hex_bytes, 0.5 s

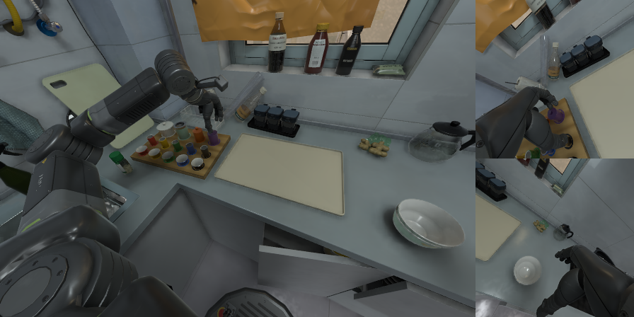R 412 219 100, 0 100 0, 52 0 85, 96, tips 15 -12 123, 21 106 124, 4 106 125, -13 107 122, -28 104 102. L -107 297 485, 0 100 0, -27 0 -96, 60, tips 14 -9 125, 24 -84 126, 7 -85 125, -10 -40 66, -21 -40 59. Base. Head 32 37. Camera 1273, -6 70 71, 100 8 0

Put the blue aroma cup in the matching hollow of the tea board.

done
